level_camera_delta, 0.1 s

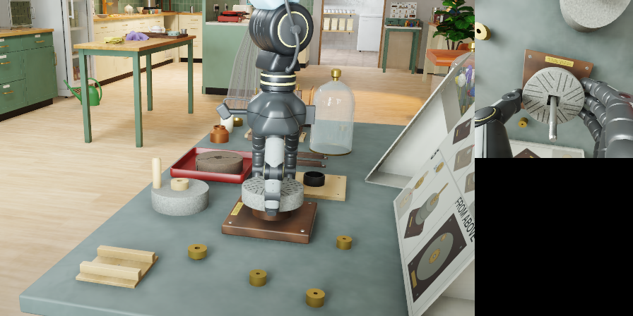R 70 325 872, 0 100 0, 8 0 100, 107, tips 0 -67 176, 30 56 179, 0 63 178, -30 55 178. Camera 1190, 1 30 96, 100 -2 0

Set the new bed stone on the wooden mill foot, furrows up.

R500499500500500500502t500499500i500501500m500501500r500501500
